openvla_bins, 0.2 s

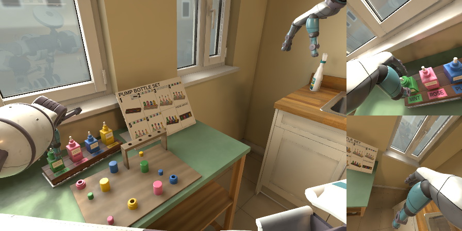R 501 -263 780, 2 89 46, -24 -44 86, 119, tips 21 -14 152, 30 130 154, 6 130 155. L -480 148 779, -1 88 48, 87 25 -43, 43, tips 21 -26 154, 33 -90 155, 9 -89 154. Base. Camera 1455, -2 -89 -46

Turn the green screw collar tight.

128 128 128 128 128 128 255 128 128 128 128 128 128 128 128 128 128 128 128 126 63 94 92 128 128 128 128 128 128 128 128 128 128 128 128
